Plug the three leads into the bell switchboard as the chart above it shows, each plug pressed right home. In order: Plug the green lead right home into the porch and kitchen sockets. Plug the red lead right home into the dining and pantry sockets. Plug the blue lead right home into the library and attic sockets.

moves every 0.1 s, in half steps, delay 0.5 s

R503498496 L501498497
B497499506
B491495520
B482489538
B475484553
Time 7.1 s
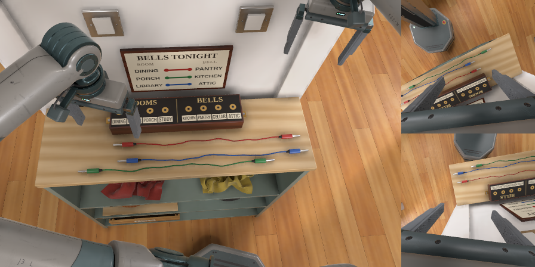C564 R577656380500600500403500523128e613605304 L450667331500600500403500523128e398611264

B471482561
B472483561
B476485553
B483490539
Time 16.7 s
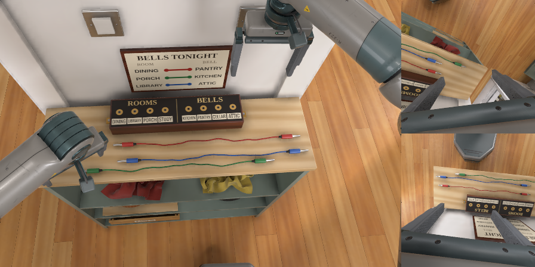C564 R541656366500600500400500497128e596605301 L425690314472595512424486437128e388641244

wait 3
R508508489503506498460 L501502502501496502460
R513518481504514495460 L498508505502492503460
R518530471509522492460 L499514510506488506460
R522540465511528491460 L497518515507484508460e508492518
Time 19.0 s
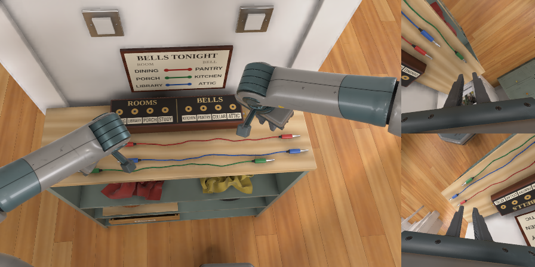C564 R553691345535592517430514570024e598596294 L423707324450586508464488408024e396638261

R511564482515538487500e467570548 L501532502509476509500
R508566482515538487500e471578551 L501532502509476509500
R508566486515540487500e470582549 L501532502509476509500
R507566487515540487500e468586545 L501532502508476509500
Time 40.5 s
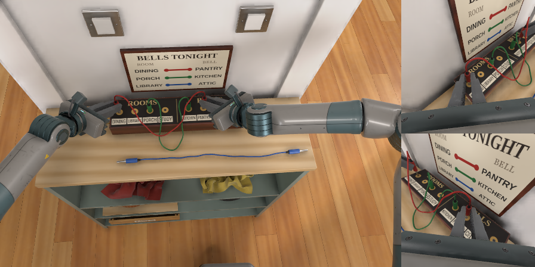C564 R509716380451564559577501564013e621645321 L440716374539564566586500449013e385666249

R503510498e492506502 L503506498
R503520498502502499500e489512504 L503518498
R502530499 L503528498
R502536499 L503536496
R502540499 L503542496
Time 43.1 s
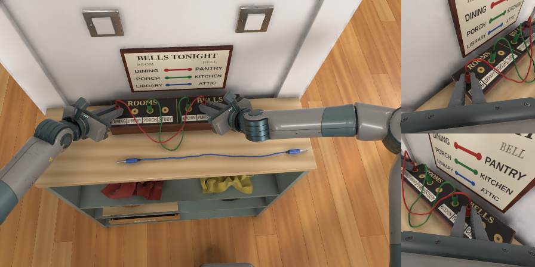C564 R509722380451564559578500563013e620649322 L440722374539565566586500449013e386667250

hold
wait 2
L501500497
R512490489 L498490488
R524476477 L492478473
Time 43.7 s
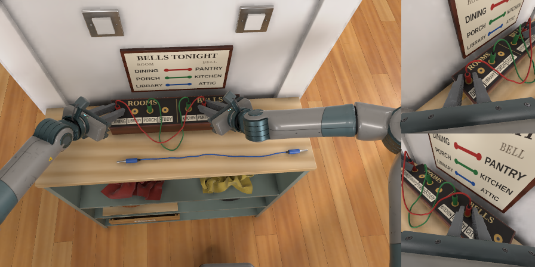C564 R509721380451564560578500563024e620649322 L440721375539564566586500449024e386667250

R538466470497494490500 L490468462494504510500
R545466466491490480500 L490466458487510519500
R553468463487484468500e497396465 L492468457482516529500
R561472461485482465500e495396462 L493474456479518532500
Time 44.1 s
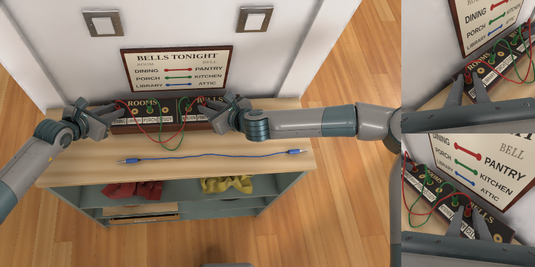C564 R510721380452564559578500563024e621649322 L440721374539564566586500449024e385667250

R569474459483482461500 L499476453478520535500
R574478456483482461500 L503478452477520536500
R579482458482482460500 L509480454477520536500
R582486458482480460500 L510484456477520536500
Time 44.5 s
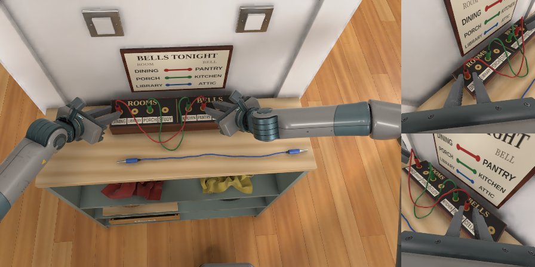C564 R515716375454569556575497566024e624642319 L438716368537569562584503446024e384666246

R585490459482480460500 L513488458477520536500
R585494459483480461500 L515492457477520536500
R586496461483480461500 L519496457477520536500
R588498464483482461500 L522498458477520536500e531460551
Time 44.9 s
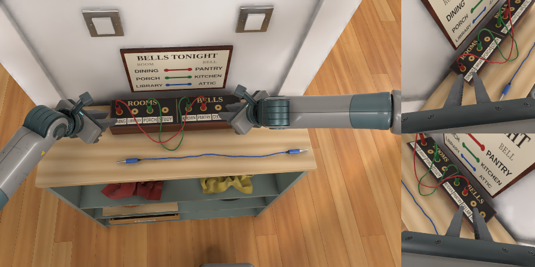C564 R527712368466583544566487574024e624626313 L437713361527583548576513436024e386661249

R589502466482482460500 L521500460477518536500e534458552
R587506467482482460500 L522502462477518536500e539458556
R585508468483480461500 L523506464477520536500e542462559
R584510469483480461500 L524510466477520536500
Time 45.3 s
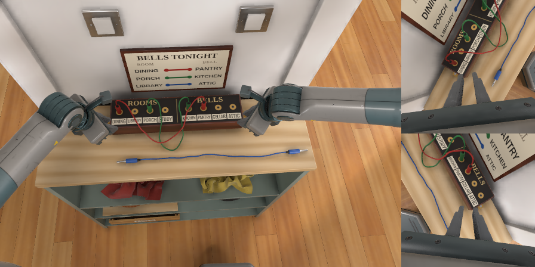C564 R541711361482593532552481583024e628621309 L439711353513593534564518425024e389655255

R580514471485482460500e478496501 L525512467478520535500
R577516473485482460500e471496505 L526514469478520535500
R571518476485482460500 L524518473478520535500
R568520478483482461500 L525520475477518536500
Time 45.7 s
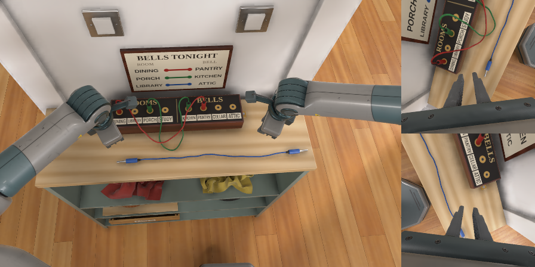C564 R556712355502598521538480591024e629619308 L443711347495598520550520416024e394649263

R563524481482482460500 L524524477477518536500
R556526482485480460500 L521524481477520536500
R548528484485480460500 L518528483478520535500
R541528486485480460500e454546528 L515530485478520535500
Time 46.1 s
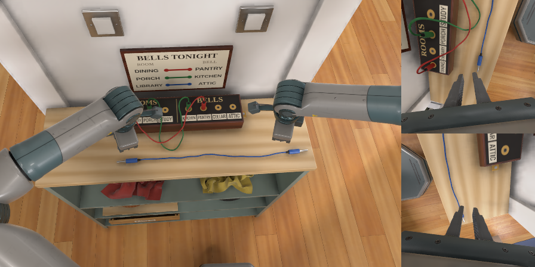C564 R570714351523597513522482596024e627618308 L447714341476597510535518408024e402643273

R532528491485484465500e456554532 L514528488481518531500
R522526494488486470500e456550527 L509524492483514528500
R514524497492490477500 L507520496488510520500
R507522496494492485500 L504520495492506514500
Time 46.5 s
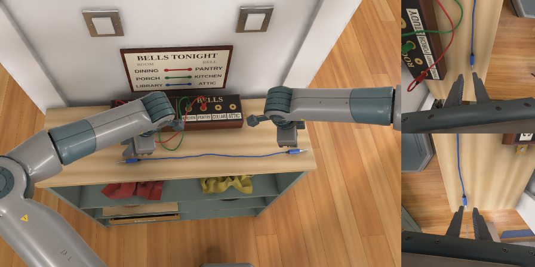C564 R581719347546588506505490599024e618620311 L451719338453588500519510402024e416640288

R504514495 L502516495
hold
hold
L503498498
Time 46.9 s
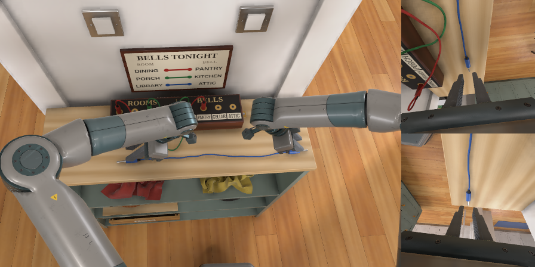C564 R585724346561579504496498600024e613626314 L452724336439579496509502400024e424641295

hold
R502500499
R500510500500496500500 L501508497500498500500
R499524498500492500500 L498522497500496500500
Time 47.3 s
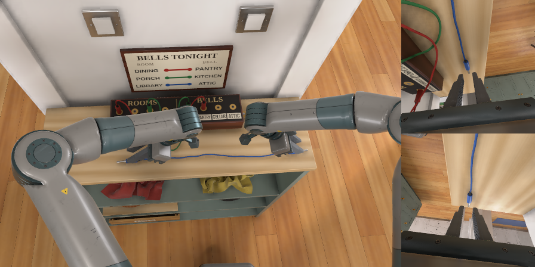C564 R586727346564576504493500600024e609629316 L452726336436577495507500400024e428642299

R499536498500490500500 L498536497500494500500e507520512
R499540498500492500500 L499540498
R500536500 L500536500
R501532497 L502530499
R503520496 L501520497
R503512496 L503510496
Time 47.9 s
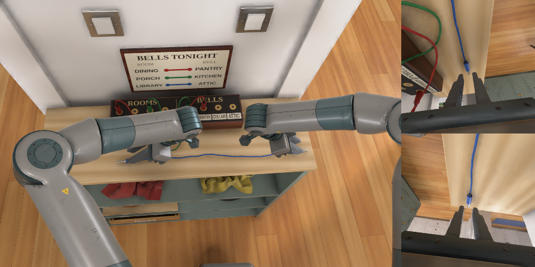C564 R586728346564576505491500600024e609630316 L452728336436577495508500400024e428643299

hold
hold
R502500499501500502476 L502498499500500500476
hold
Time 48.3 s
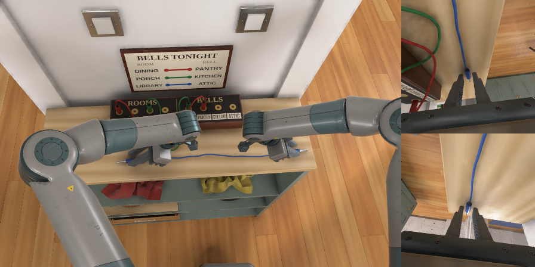C564 R585735346564576508488500599024e608634318 L452735336436577493510500400024e429647301

hold
hold
hold
hold
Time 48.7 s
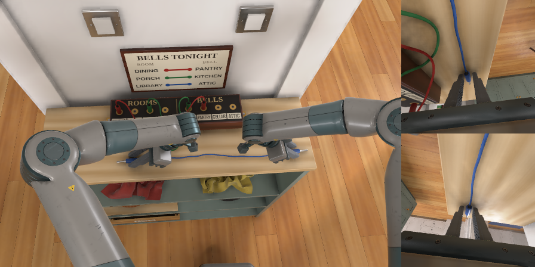C564 R586737346564576508488500599024e608635318 L452737336436577494510500400024e429648301

R492484498 L502478499502500499500
R481468499502500503500 L504456503503498496500
R470452501504506511500 L503436505508494489500
R463446504510512522500 L503428510513488479500
R458442510512516530500 L503426517520484470500
R452442516513518536500 L503424526523480467500
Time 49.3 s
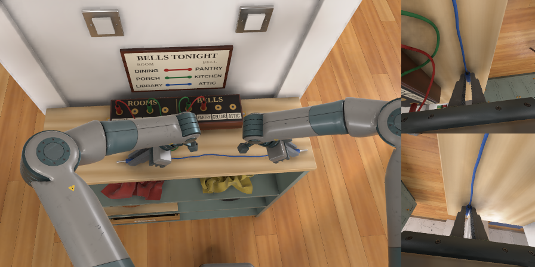C564 R586737346564577508488500599013e608635318 L452737336436577493510500400013e429648301

R446444521513518536500 L502424533523480464500e455474448
R441448526514520538500 L503428537523480464500
R440452529514518538500e522482490 L505432541523482464500
R440454532514520538500 L504436544524482466500
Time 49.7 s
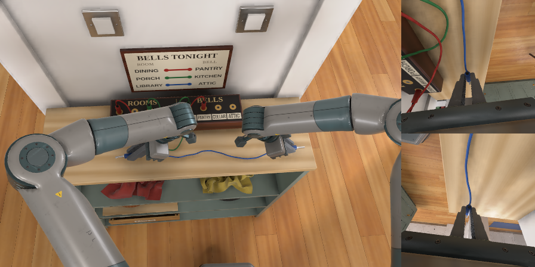C564 R580729347558581508492496600013e609631317 L452726337443582495514504401013e425643297

R441458533514518538500 L504442548524480466500
R440460536516518537500 L503446551524480466500
R444464539516518537500 L504452553523480464500
R444468539514518538500 L504456553525482463500
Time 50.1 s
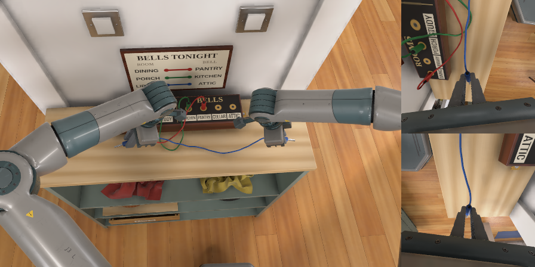C564 R569719352537592510508486599013e616625313 L452712344465594502530513405013e414638285

R446472539514520538500 L504462553525480463500
R449476540514520538500 L506468552525480463500
R453480538516518537500 L506474552524480466500
R454484537514518538500 L507480549524482466500
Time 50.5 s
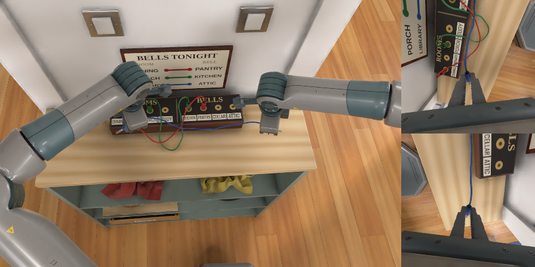C564 R559712357520597515520481596013e619623312 L453704352483598511543518411013e410638281

R458488535514518538500 L507484544524480466500
R462492535514520538500 L506490543525480463500
R466494533516518537500e528516500 L505496538525480463500
R470496533516518537500 L506502536525482463500e471538468
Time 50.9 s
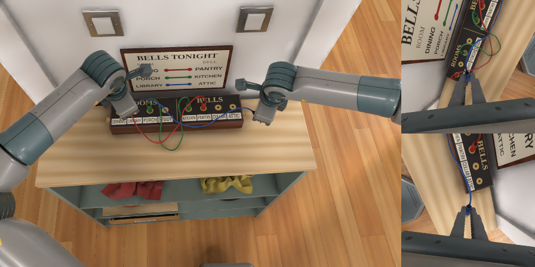C564 R550708365501597522536479591013e623624312 L453698362503597524557519420013e404641276

R474500531516518537500 L506506531525482463500
R478502526515520540500 L506510527525480463500
R483506523514520538500 L503518521525480463500
R486508519514518538500 L502522515524482466500
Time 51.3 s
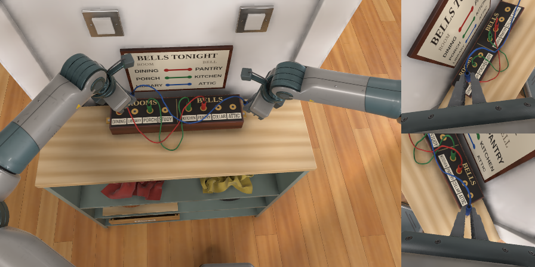C564 R542706372483593532551481584013e628627312 L454696370519590539570516430013e400647272

R487508519516518537500 L499528507518486471500
R490512515514518538500 L498532501513490479500
R492512511512516534500 L497538495508494489500
R497512506510512526500 L495540491
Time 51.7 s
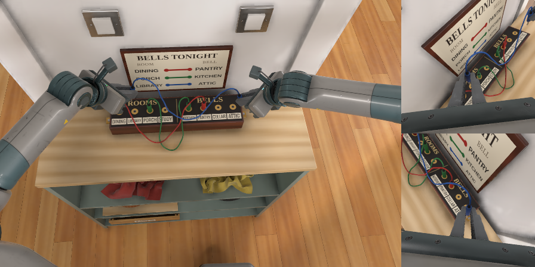C564 R537707378465582545566487574013e635630312 L455698377534576556581507442013e393656263

R500510504507508517500 L494538485
R500508500 L493534483
L494522485
L498510492
